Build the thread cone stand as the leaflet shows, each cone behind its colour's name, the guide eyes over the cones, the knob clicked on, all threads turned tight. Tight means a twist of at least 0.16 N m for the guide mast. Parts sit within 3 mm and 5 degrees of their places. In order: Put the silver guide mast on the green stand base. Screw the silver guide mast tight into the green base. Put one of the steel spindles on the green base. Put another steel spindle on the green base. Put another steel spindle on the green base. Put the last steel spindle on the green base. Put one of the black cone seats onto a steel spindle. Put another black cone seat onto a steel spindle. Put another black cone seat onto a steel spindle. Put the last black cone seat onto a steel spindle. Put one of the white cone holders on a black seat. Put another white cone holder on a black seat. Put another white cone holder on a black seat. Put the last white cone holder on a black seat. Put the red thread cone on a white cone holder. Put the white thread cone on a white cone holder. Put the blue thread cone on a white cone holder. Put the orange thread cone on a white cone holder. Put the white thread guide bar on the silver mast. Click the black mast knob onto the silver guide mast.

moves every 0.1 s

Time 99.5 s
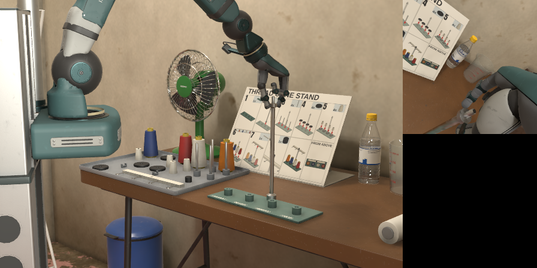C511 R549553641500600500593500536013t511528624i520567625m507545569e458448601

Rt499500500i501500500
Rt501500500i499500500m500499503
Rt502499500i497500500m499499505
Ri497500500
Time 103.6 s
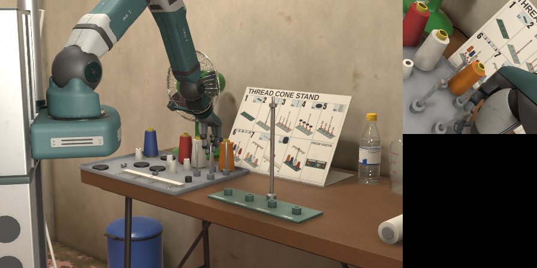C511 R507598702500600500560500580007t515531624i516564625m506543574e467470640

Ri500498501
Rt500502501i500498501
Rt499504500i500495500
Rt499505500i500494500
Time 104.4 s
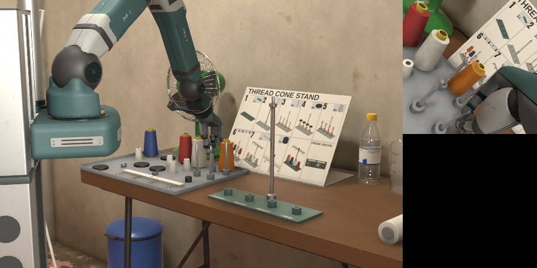C511 R507598702500600500560500580000t515537625i516557626m506543575e467470640

R500498500t501511496i502490496
R500486500m500500497
R500475496t501511496i502490496m500500497
R502475479500503500500m500500497
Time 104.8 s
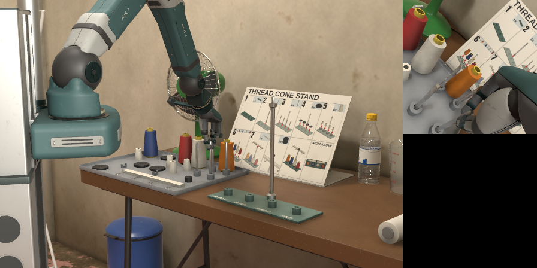C511 R508595702500600500560500580000t515538624i516556625m506543571e465466638

R505483460500506500500t501510497m500500497
R506490450500508500500
R506493448500509500500m500500497
R507493447499510501500
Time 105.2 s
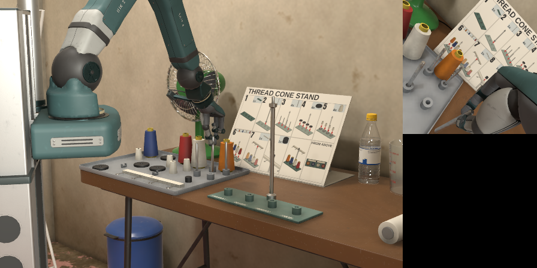C511 R509588686500600501567499575000t515538624i517556625m506544568e463459627

R508493446499510501500m500500497
R509493446499511500500
R510493447500511500500m500501498
R514493447499512500500
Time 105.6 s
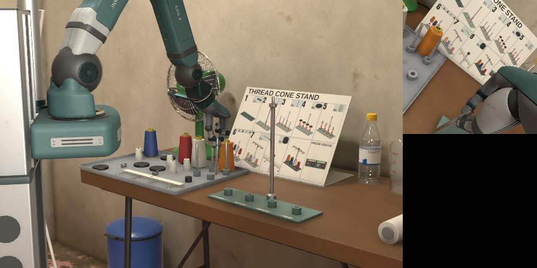C511 R512585662500600501578500562000t515538624i517556625m506544564e462453616

R519493448499513500500
R525493451499514500500
R531493454500514500500
R537493458499514500500
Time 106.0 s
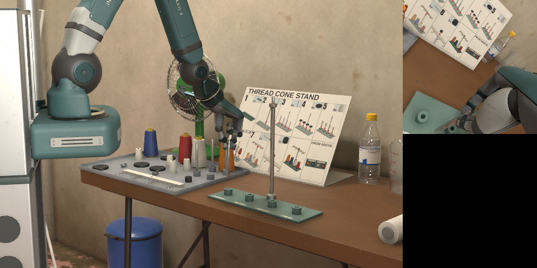C511 R521582642500600501589500546000t515538624i517556625m506545564e462451607

R541492460499513500500
R544492464499512500500
R546493466500511499500
R547493467500510499500
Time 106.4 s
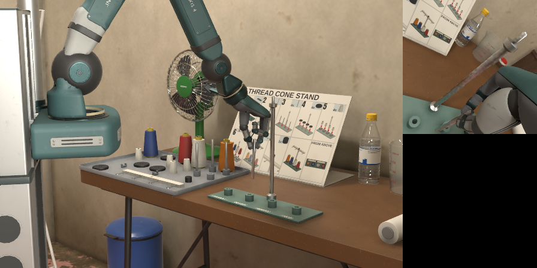C511 R538579628500600501596500529000t515538624i517556625m506545564e467452602

R547494468499509500500
R546496469499509500500
R543502470500508499500
R534515475500506499500
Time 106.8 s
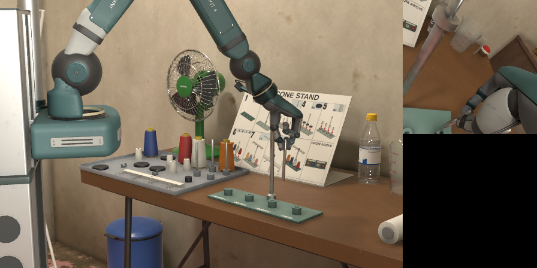C511 R556578616499600500599500517000t515538624i517556625m506545564e475456598

R524527482500504499500
R513531490t502511497m500500499
R505528495
R500517498
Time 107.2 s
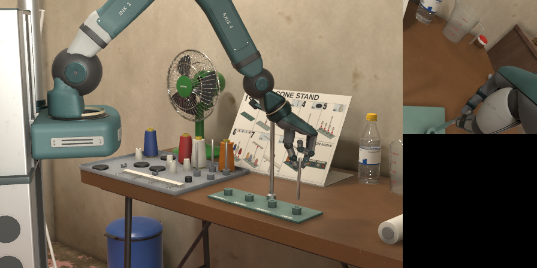C511 R563588612500600500599500513000t515538624i517556625m506545563e485464597

hold
R500500500500500500500
hold
hold
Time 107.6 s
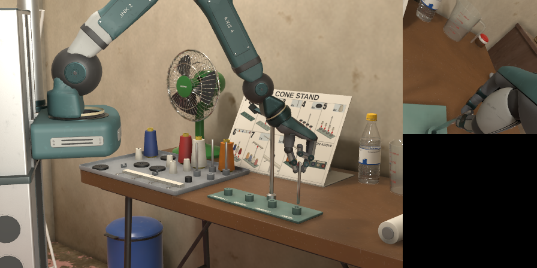C511 R563591612500600500599500513000t515538624i517556625m506545563e486465598

hold
R499501499
R498503499
R498504499
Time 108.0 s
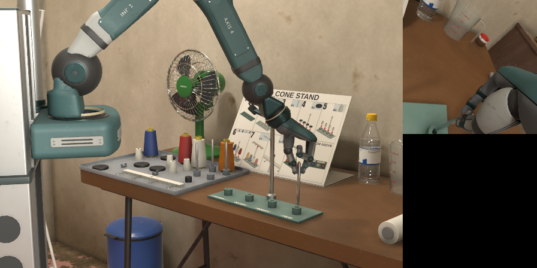C511 R562592611500600500599500513000t515538624i517556625m506545563e487465598

R499505499
R499505499
R500505500
R500503500
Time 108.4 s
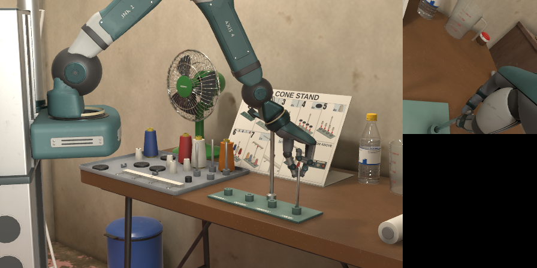C511 R562593611500600500599500513000t515538624i517556625m506545563e488466598

R500501500
hold
hold
R499503500
R498507500
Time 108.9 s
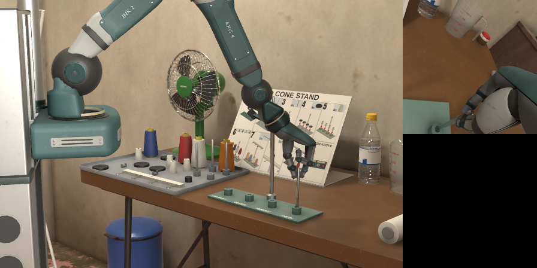C511 R562595611500600500599500513000t515538624i517556625m506545563e488466598

R498509500
R499508500
hold
R500501500
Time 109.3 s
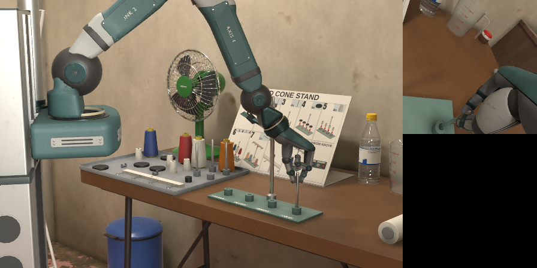C511 R561597611500600500599500513000t515538624i517556625m506545563e490468598

hold
hold
Rt501505498i500495498
Rt500499500i500499500
Rt500498500i500502500
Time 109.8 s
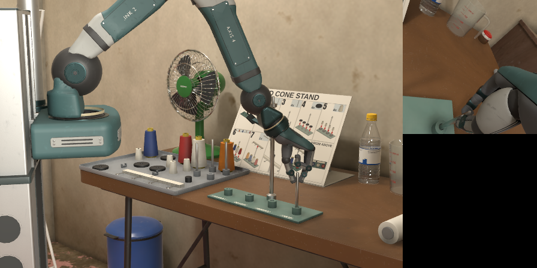C511 R561597611500600500599500513000t515537624i516557625m506545563e490468598

Rt500496500i500504500
Rt500492500i499508500m500500502
Ri499507500m500497504
Rt500496500i499503500m500499507
